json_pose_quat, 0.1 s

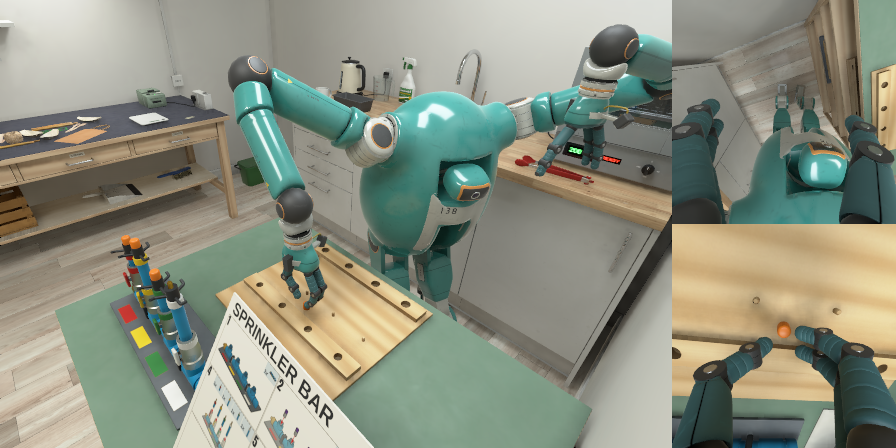R 232 -483 48, 6 3 -100, 84 54 7, 23, tips 0 -21 145, 12 19 146, -12 19 147. L 325 97 330, 0 0 -100, 0 -100 0, 126, tips 0 75 145, 12 -74 147, -12 -74 147. Base. Camera 828 -642 635, -79 31 -53, 36 93 2
{"right": {"position": [0.232, -0.483, 0.048], "rotation": [0.019, 0.476, 0.879, 0.027], "gripper": 0.023, "thumb": [0.000, -0.021, 0.145], "index": [0.012, 0.019, 0.146], "middle": [-0.012, 0.019, 0.147]}, "left": {"position": [0.325, 0.097, 0.330], "rotation": [0.001, 1.000, 0.000, -0.001], "gripper": 0.126, "thumb": [0.000, 0.075, 0.145], "index": [0.012, -0.074, 0.147], "middle": [-0.012, -0.074, 0.147]}, "base": [0.000, 0.000, 0.000]}

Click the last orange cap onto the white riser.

{"right": {"position": [0.229, -0.480, 0.030], "rotation": [0.014, 0.477, 0.878, 0.025], "gripper": 0.018, "thumb": [0.000, -0.017, 0.145], "index": [0.012, 0.016, 0.146], "middle": [-0.012, 0.015, 0.147]}}
